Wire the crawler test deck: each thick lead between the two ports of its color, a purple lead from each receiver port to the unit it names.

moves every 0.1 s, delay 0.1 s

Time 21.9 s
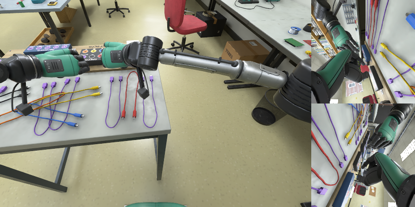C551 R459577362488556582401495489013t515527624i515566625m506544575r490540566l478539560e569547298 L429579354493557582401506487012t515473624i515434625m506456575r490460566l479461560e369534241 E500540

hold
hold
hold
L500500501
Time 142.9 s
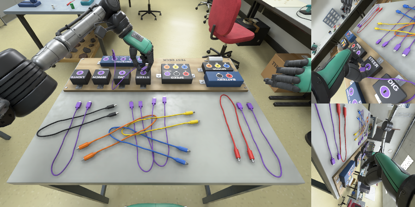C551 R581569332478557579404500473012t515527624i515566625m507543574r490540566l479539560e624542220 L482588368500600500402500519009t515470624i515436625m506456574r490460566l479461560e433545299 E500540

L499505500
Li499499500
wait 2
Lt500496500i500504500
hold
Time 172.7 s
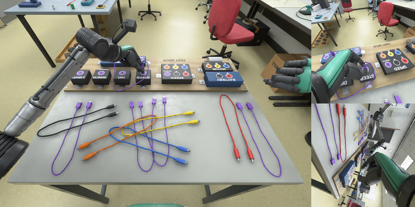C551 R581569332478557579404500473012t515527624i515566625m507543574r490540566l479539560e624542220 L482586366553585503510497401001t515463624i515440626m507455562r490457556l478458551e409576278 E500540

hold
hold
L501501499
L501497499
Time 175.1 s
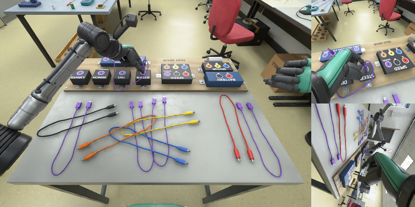C551 R581569332478557579404500473012t515527624i515566625m507543574r490540566l479539560e624542220 L482587366553585496513488402000t515462623i518439626m507455562r490457556l478458551e410574281 E500540

L500506496510503501500
hold
L501506499500501500500
hold
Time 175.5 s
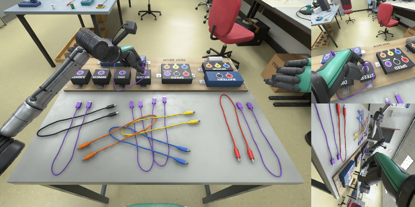C551 R581569332478557579404500473012t515527624i515566625m507543574r490540566l479539560e624542220 L482586365552585504510499400000t515462623i518439626m507455562r490457556l478458551e407575277 E500540

hold
hold
L501508499499497500500t501481493i502526489
L501509498499493500500t501480492i502527488
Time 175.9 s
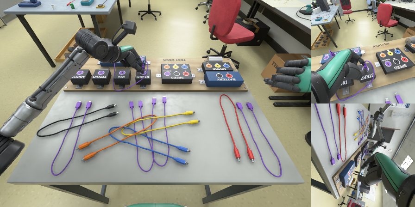C551 R581569332478557579404500473012t515527624i515566625m507543574r490540566l479539560e624542220 L482586365552585504509499400000t515462623i518439626m507455562r490457556l478458551e407575277 E500540

L501510497499492501500t502479492i503528488
L501511497499494501500i505527488
L502512498499501501500
L502512499499507500500
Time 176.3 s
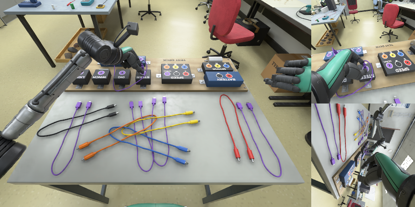C551 R581569332478557579404500473012t515527624i515566625m507543574r490540566l479539560e624542220 L481587365552585509518500402000t515461623i517439626m507455562r490457556l478458551e407576277 E500540

L501512500498505501500t503479491i504527488
L501512499498499501500
hold
hold
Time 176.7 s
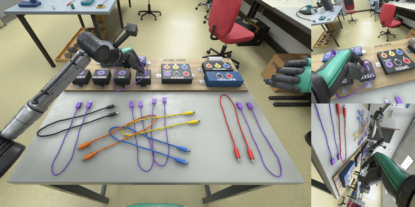C551 R581569332478557579404500473012t515527624i515566625m507543574r490540566l479539560e624542220 L482587365552585508514500401000t518461623i515439626m507455562r490457556l478458551e407576277 E500540

hold
L502510496504497501500
L502511494510496501500
L502511493513499501500
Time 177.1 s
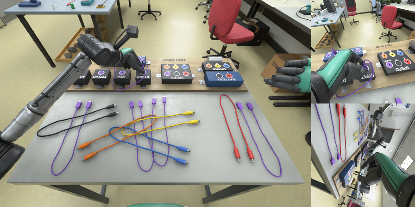C551 R581569332478557579404500473012t515527624i515566625m507543574r490540566l479539560e624542220 L482587364552585513517505402000t518460623i515438626m507455562r490457556l478458551e407577276 E500540

L502511494511503501500t499481492
L502510497505507501500
L502509499498508501500
L502509501491505501500
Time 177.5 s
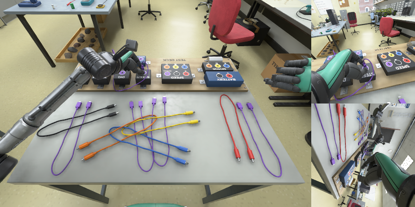C551 R581569332478557579404500473012t515527624i515566625m507543574r490540566l479539560e624542220 L482588364552582522512518402000t518459622i515437626m507455562r490457556l478458551e404580271 E500540

L502509502486500501500
L503509502482495500500e512491517
L502509502481492500500
L502510500489495501500
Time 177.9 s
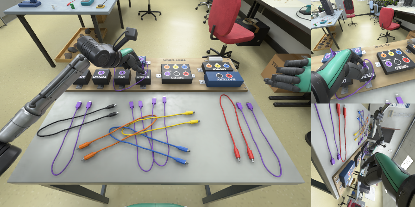C551 R581569332478557579404500473012t515527624i515566625m507543574r490540566l479539560e624542220 L482588364552584511513505401000t518459623i515437626m507455562r490457556l478458551e405577275 E500540

L501510498499500501500
hold
hold
Lt498481492i505529488
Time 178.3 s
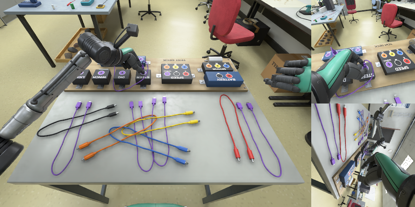C551 R581569332478557579404500473012t515527624i515566625m507543574r490540566l479539560e624542220 L482588365552585508516500401000t517460623i515438626m507455562r490457556l478458551e406576277 E500540

hold
hold
L501507499t499490497i501515496
R500500501 L501504499t501500500i499501500
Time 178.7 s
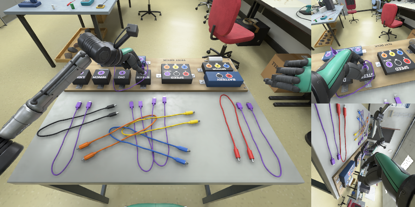C551 R581569332478557579404500473012t515527624i515566625m507543574r490540566l479539560e624542220 L482588365552585508516499401000t516460623i518438626m507455562r490457556l478458551e406576277 E500540

L501502500t501501500i499499500
L500501500t501502500i499499499
L500500500t500502500i499499499
L500499500500500502500t500502500i498498500
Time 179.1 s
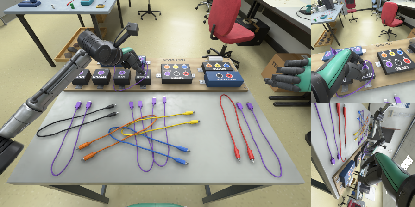C551 R581569332478557579404500473012t515527624i515566625m507543574r490540566l479539560e624542220 L482587364552585507516498401002t517462623i516435626m507455562r490457556l478458551e407575277 E500540

L503495501499501510500t500502500i499498500
L505490502497501519500i499498500
L507487503496500525500t500502500i500500499m500500502r500501502l500501501
L507487503496500527500t499504501i500502500m500501505r500503503
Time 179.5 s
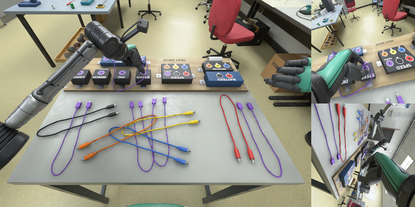C551 R581569332478557579404500473012t515527624i515566625m507543574r490540566l479539560e624542220 L482585365537593504515498401005t517464623i515433626m507455562r490457556l478458551e410572281 E500540

L507488503496500527500t499504501i500503500m500501508r500502506l500502505
L506488502497500526500t499504501m500500505r500500504l500501504
L503492501498500517500m500500503r500500503
Lm500500502r500500502l501500502
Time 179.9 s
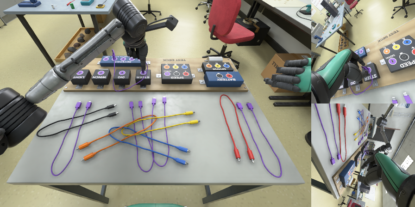C551 R581569332478557579404500473012t515527624i515566625m507543574r490540566l479539560e624542220 L483581366502600499516499401008t516469624i515436626m507456569r490459562l478460556e421562292 E500540

Lr500500502
Lm499500502r500500502l500500502
Lm499500502r500500502l500500502
L501500500m500500502
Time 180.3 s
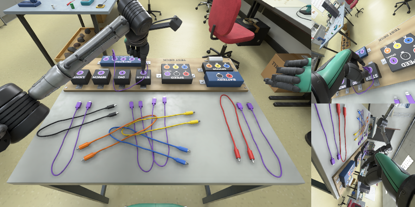C551 R581569332478557579404500473012t515527624i515566625m507543574r490540566l479539560e624542220 L483581366499600499516499401008t516470624i515436626m506457571r490459564l478461558e423560293 E500540

Lm500500502r500500502
L500500500t500495500i501506500m500500502l501500501
L498500501
L498500502t499499500i500503499
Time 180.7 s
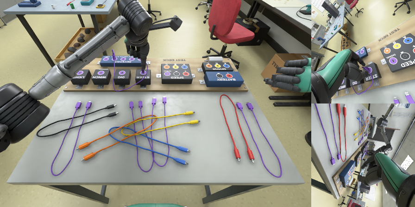C551 R581569332478557579404500473012t515527624i515566625m507543574r490540566l479539560e624542220 L483581366500600499516499401005t516467624i516439626m506457574r490459566l479461559e423560293 E500540

Lt500494498i501508497m500500499r500500499
L500500500t500499500i500501500m500499500r500501500
L500502500
L500505500t500501500i500498500m500500501
